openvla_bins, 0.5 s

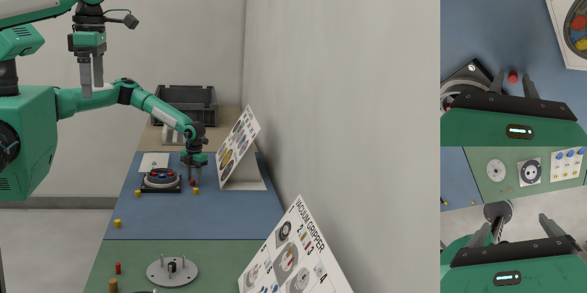R -280 -132 999, -3 95 31, 5 31 -95, 110. L -111 137 1878, -3 95 31, 78 22 -59, 41. Base. Camera 743, 3 -95 -31

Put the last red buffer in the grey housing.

128 128 128 128 128 128 255 128 121 126 128 128 128 0 128 128 128
